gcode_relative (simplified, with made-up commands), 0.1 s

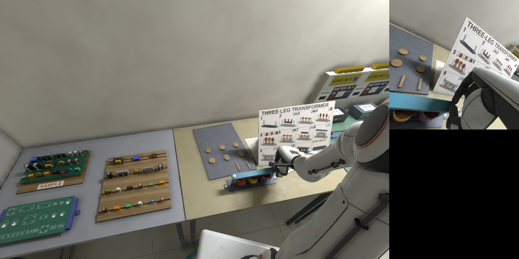R 545 -121 99, 3 0 -100, 100 -3 3, 0, tips 24 52 155, 26 78 157, 10 64 89, -14 62 80, -31 59 72. Base. Camera 19 173 859, 67 15 -73, 22 -98 0

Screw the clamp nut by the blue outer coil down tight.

G4 P0
